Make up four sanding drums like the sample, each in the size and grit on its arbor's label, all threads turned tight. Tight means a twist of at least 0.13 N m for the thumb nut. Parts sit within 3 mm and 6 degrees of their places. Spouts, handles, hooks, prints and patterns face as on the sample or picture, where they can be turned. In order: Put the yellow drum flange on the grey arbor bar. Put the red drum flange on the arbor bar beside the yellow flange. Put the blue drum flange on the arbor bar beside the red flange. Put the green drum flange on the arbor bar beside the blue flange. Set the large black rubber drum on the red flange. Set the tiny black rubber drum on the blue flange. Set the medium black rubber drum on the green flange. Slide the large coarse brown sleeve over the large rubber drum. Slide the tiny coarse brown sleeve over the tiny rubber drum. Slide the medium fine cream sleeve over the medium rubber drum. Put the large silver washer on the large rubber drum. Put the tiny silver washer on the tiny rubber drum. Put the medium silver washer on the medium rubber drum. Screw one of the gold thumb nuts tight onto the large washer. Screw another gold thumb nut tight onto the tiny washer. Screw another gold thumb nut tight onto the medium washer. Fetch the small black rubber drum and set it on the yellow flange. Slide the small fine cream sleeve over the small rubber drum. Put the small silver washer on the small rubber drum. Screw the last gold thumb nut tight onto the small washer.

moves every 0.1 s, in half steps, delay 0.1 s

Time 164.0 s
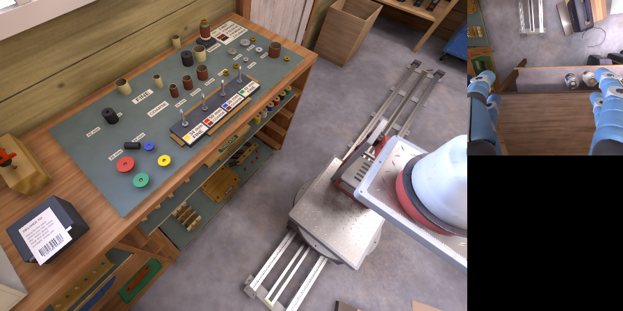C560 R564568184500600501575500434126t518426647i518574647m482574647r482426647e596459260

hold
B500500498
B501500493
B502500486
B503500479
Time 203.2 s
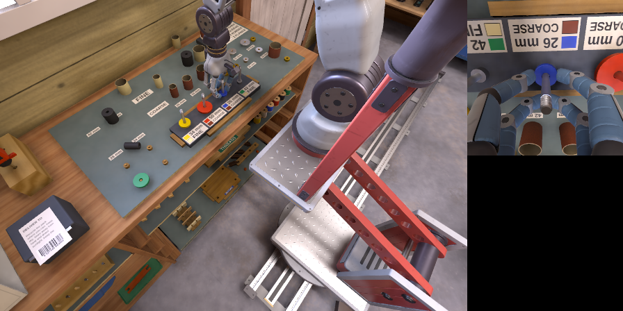C560 R489643403501600500434500425024t518482647i518521647m482506643r482494643e523496379

hold
Rt500512496i500482494m500494497r500506497
Rt500504499i500494498m500498499r500502499
Rt500499500i500501500m500501500r500499500
hold
Rt500499500m500501500r500499500
Ri500501500m500501500r500499500
Rt500497500i500503500m500503500r500497500
Rt500493499i500506499m500510501r500490501
Rt500491499i500508499m500516502r500483502
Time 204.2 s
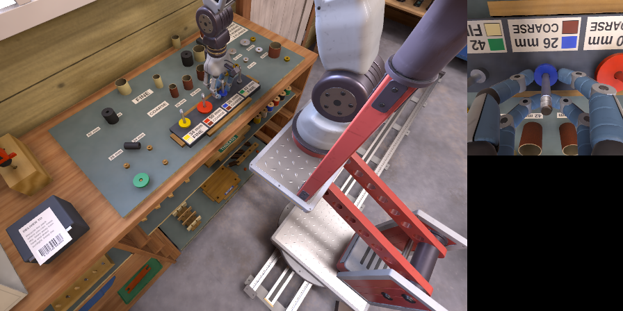C560 R489643403501600499434500425029t518479647i518524647m482509643r482492643e523496379

Rm500517503r500483503
Rt500497500i500503500m500512502r500487502
Ri500499500m500507501
R500498500m500504501
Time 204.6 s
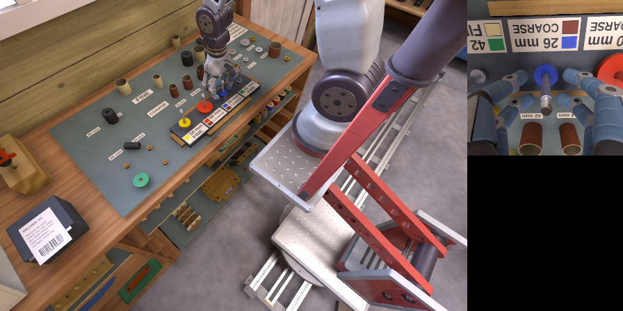C560 R489643403501600499434500425045t518470646i518531646m482525646r482475646e523496379

R500484500
R500466500
R499444498
R496426495
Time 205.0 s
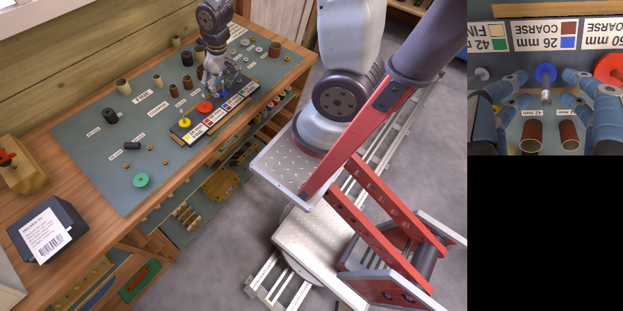C560 R489639403501600500434500425043t518470647i518530646m482529647r482472646e526494377

R491410487
R485406476
R471420454
R458444436
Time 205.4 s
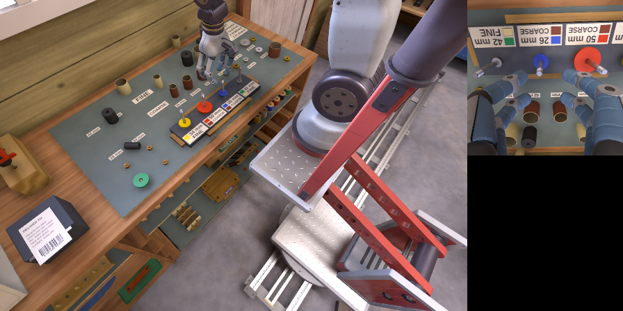C560 R487622400501600500434500425043t518470647i518530646m482529647r482472646e538487367

R450478419
R446504412
R443518409
R445518410498500501500
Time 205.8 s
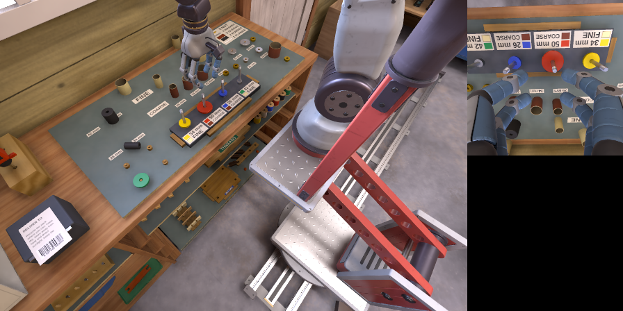C560 R477615384501600500434501425043t518470647i518530646m482529647r482472646e539486360

R445520410
R443518409
R445518408
R445518410
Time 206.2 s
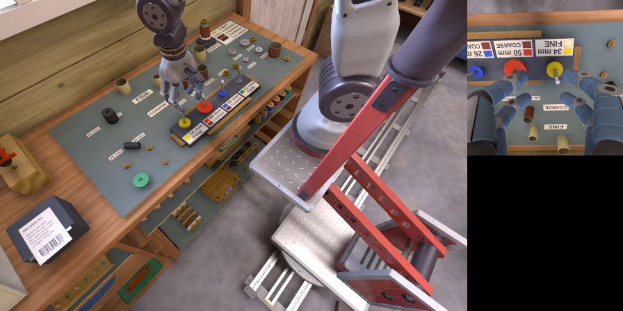C560 R465619365501600500434501425043t518470647i518530646m482529647r482472646e529489354

R445520410
R445520410
R446518409
R445518410
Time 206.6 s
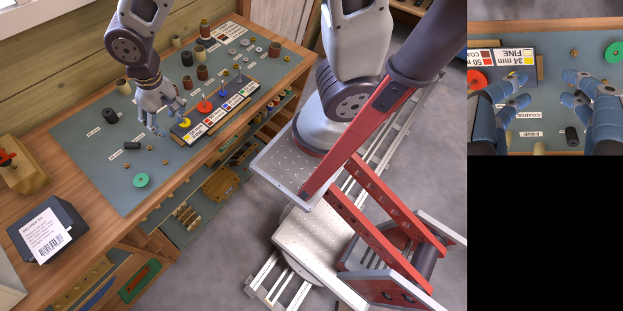C560 R453623346501600500434501425043t518470647i518530646m482529647r482472646e519493347

R445518410
R446520412
R451524418
R459530430
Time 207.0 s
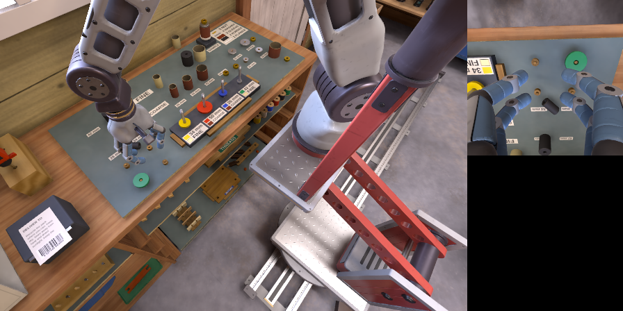C560 R441627327501600500434501425043t518470647i518530646m482529647r482472646e508500338

R468532451
R480532470
R491524487
R499514496
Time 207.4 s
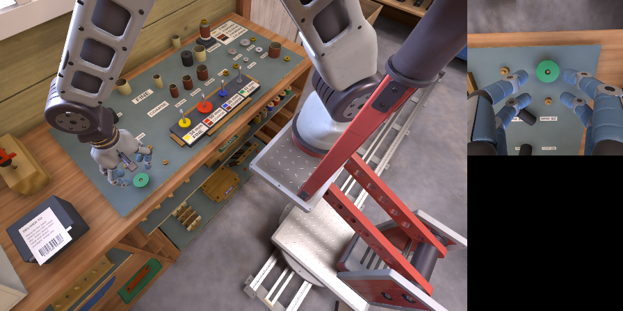C560 R434634315501600500434501425043t518470647i518530646m482529647r482472646e501506332

R500506500
hold
hold
hold
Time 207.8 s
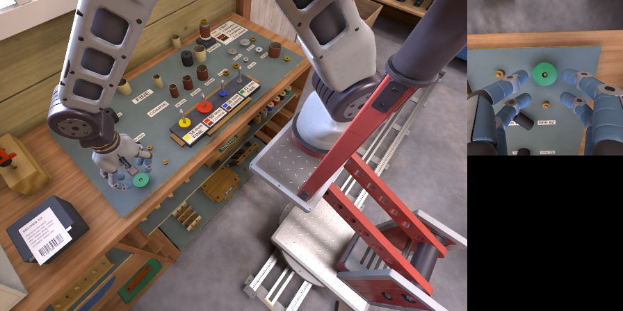C560 R434635315501600500434500425043t518470647i518530646m482529647r482472646e500507331

R500512500
R500526500
R500536500
R502538499
R500538500
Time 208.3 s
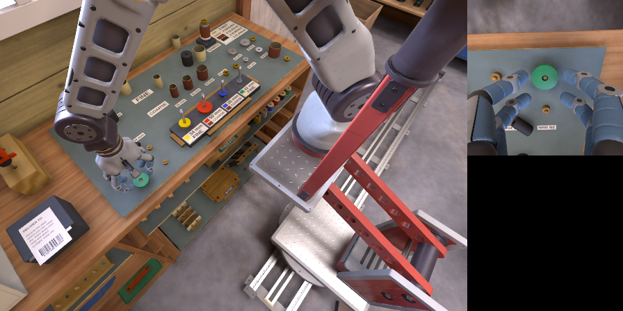C560 R434640315501600500434500425043t518470647i518530646m482529647r482472646e497509331

R500530500
R500520500
R500512500
hold
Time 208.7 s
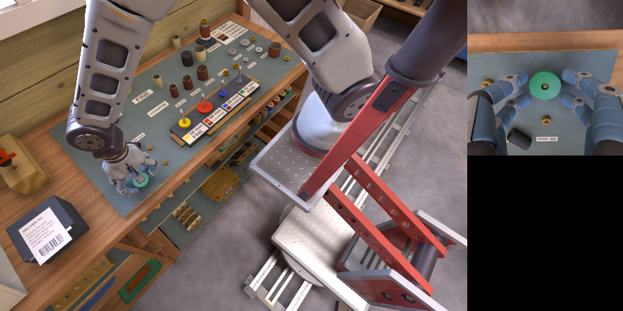C560 R434647315501600500434500425043t518470647i518530646m482529647r482472646e494513330

R500500500
hold
R500500500
Rt500502500i500499500m500498500r500501500
Rt500505500i500495500m500495500r500504500
Rt500508500i500492500m500491500r500508500
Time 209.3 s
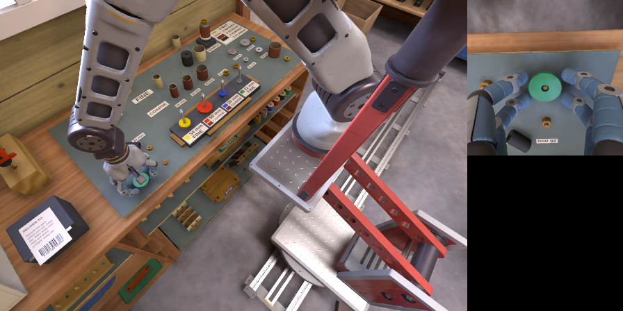C560 R434647315501600500434500425042t518471647i518529646m482528647r482472646e494513330

Rt500505500i500490500m500495500r500509501
Rt500505500i500495500m500495500r500504500
Rt500501500i500499500r500501500
Rt500506498i500492497m500490497r500508497
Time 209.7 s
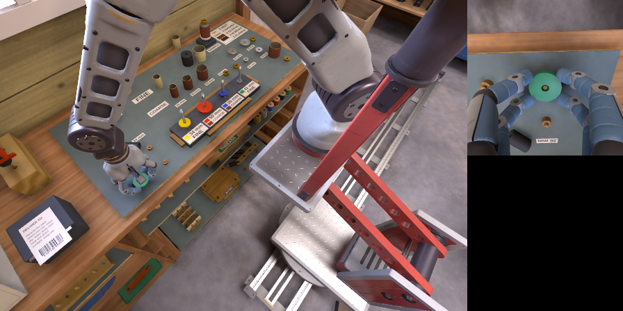C560 R434647315501600500434500425030t518477647i518523647m482523647r482477647e494513330

Rt500511496i500484494m500483494r500516494
R500500500t500514494i500480492m500479491r500520492
R500492500t500514495i500481493m500480492
R500484500
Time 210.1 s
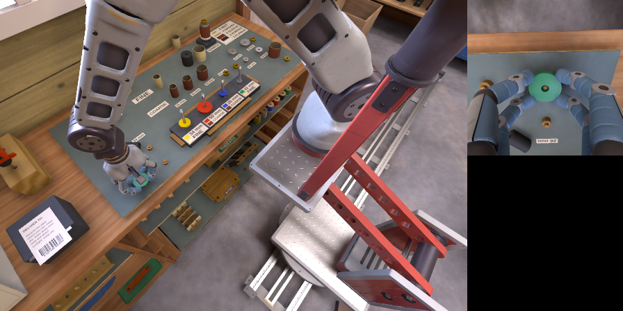C560 R434647315501600500434500425027t518479646i518521646m482521646r482478646e494513330

R500472500t500513496m500481493
R500462500
R503448503
R506438510
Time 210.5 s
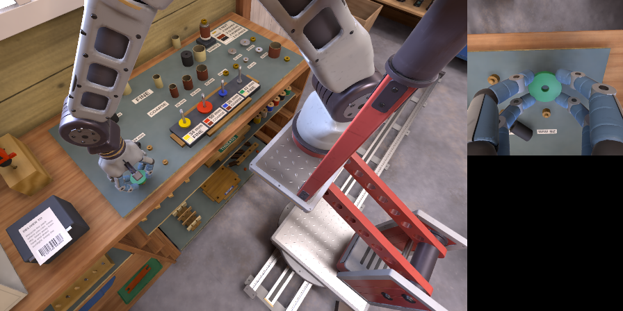C560 R434640315500600500434500425027t519479646i518521646m482521646r482479646e496510331

R520432530
R536430551
R550444568
R556462578
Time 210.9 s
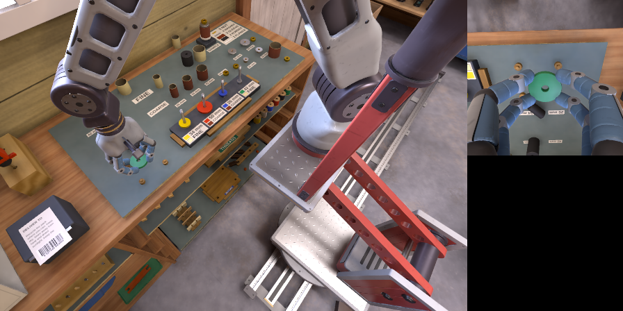C560 R440626323500600500434500425027t519479646i518521646m482521646r482479646e506501336

R560480586
R561488587
R561494587
R561496587
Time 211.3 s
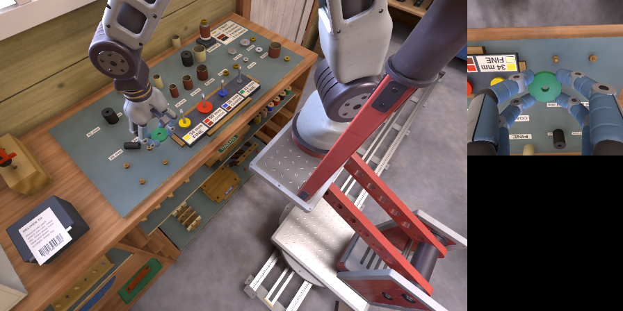C560 R452622341500600499434500425027t519479646i518521646m482521646r482479646e518494344

R561498587
R562500589
R562498589
R561498587
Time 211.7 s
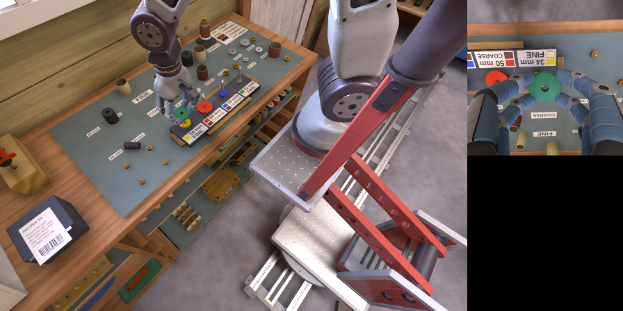C560 R466622359500600499434499425027t519479646i518521646m482521646r482479646e527489352

R563498586
R561498587
R562498589
R562498589
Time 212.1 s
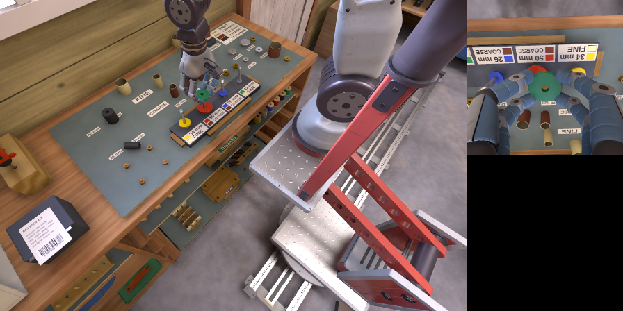C560 R479621378500600499434499425027t519479646i518521646m482521646r482479646e536487358

R561498587
R561498587
R562500589
R561502587
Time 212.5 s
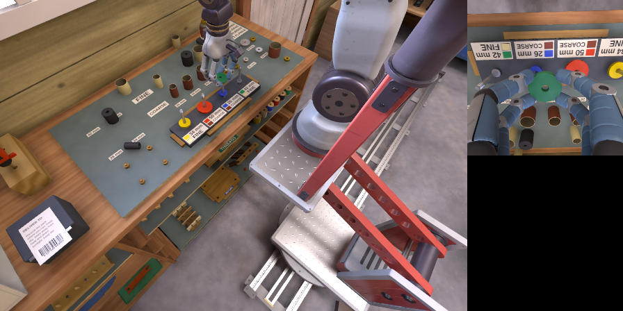C560 R492621396500600499434499425027t519479646i518521646m482521646r482479646e542486363

R556502581
R551504572
R539508558
R528510542
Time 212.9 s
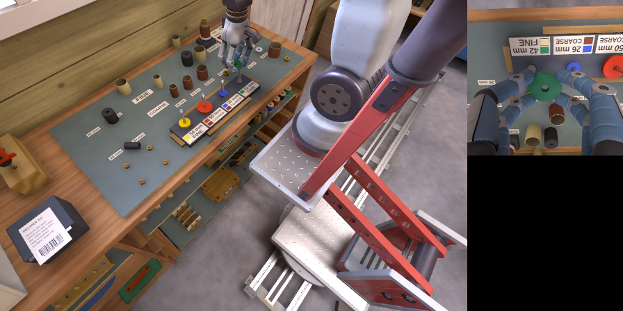C560 R504622412500600499434499425027t519479646i518521646m482521646r482479646e546486369

R515508524
R506508510
R503504503
hold
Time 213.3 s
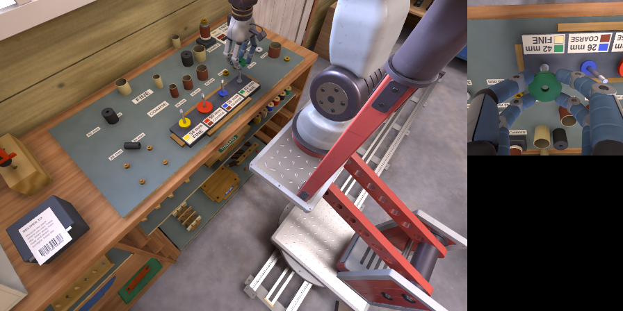C560 R507624417500600499434499425027t519479646i518521646m482521646r482479646e545487373

hold
hold
R500502500
R500504500
R500508500
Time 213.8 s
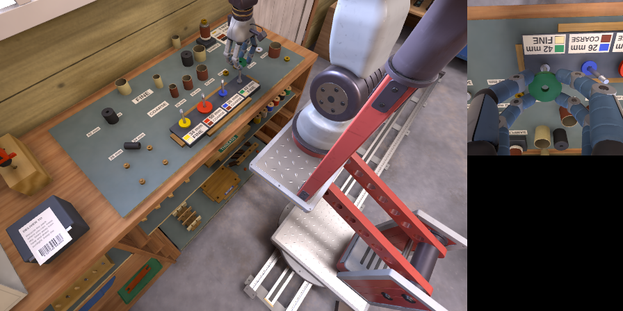C560 R507624417500600499434500425027t519479646i518521646m482521646r482479646e545487373

R498508501
R498510501t499513495i501482494m501481494r501519493
R500508500i501482494m501481494r501519493
R500508500i501482494m501481493r501519493
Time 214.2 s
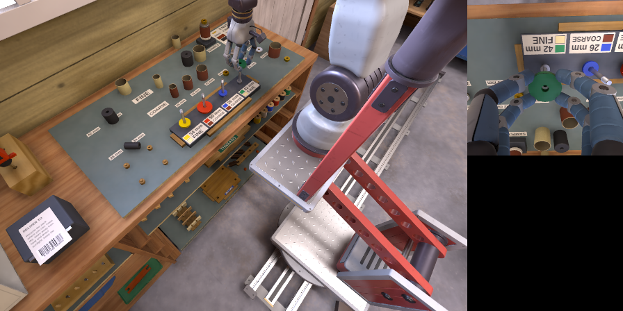C560 R507625417500600499434500425027t519479646i518521646m482521646r482479646e544487374

R500508500i501482493m501481493r501519493
R500508500i501482493m501481493r501519493
R500506500i501482494m501481493r501519493
R500502500i501482494m501481493r501519493
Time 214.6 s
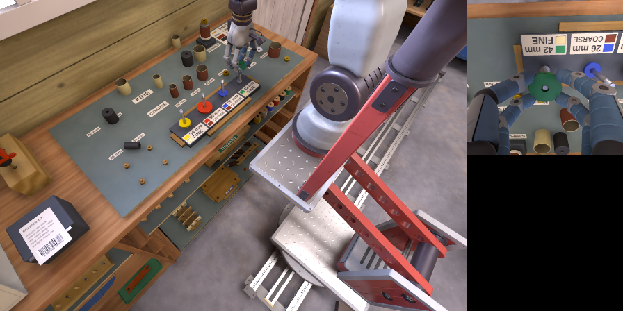C560 R507627417500600499434500425027t518479646i518522646m482521646r482479646e543488376

Ri501482494m501481493r501519493
Ri501482494m501481493r501519493
R500502500i501482494m501481493r501519493
R500512500i501482494m501481493r501519493
